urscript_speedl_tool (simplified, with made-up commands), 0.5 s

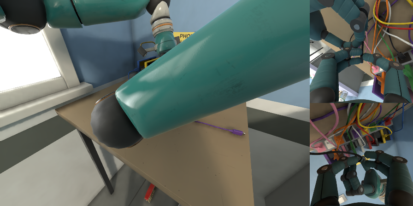R 17 148 336, 26 21 94, -89 -33 32, 12, tips 0 -15 130, 12 14 131, -12 14 130. L 56 143 333, 21 92 -33, 3 33 94, 1, tips 0 11 130, 12 -6 130, -12 -8 130. Base. Head 29 32. Camera 252, 0 53 85, 100 0 0

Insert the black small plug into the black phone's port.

right: speedl(in_tool([-0.009, -0.022, -0.073, 0.18, 0.09, 0.18]), a=5)
right: rq_move(227)
right: set_thumb([0.000, 0.000, 0.000])
right: set_index([0.000, 0.000, 0.000])
right: set_middle([0.000, 0.000, 0.000])
left: speedl(in_tool([0.000, 0.000, 0.000, 0.00, 0.00, 0.00]), a=5)
left: rq_move(255)
left: set_thumb([0.000, 0.000, 0.000])
left: set_index([0.000, 0.000, 0.000])
left: set_middle([0.000, 0.000, 0.000])
set_base([0.000, 0.000, 0.000])
set_head([0.00, 0.00])
